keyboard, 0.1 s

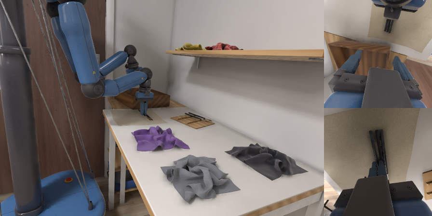R -83 314 1060, 0 100 0, 90 0 43, 7. L -140 188 1193, 23 97 11, -88 26 -41, 94. Base. Camera 336, 2 25 97, 100 -8 0

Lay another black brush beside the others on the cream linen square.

R> z17
